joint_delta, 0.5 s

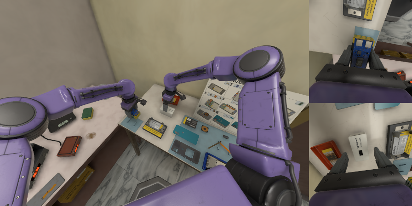R joints 131 28 23 94 -30 -62 2, 539 -258 86, 0 1 -100, -68 74 1, 78. L joints 112 3 55 73 -34 -80 121, 541 -13 99, 0 0 -100, -67 74 0, 51. Torso joints 714. Base. Head -18 48. Camera 126 -25 629, 64 -21 -74, -31 -95 0

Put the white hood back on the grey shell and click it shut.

R500500499499498502500500 L509377526495516519603491
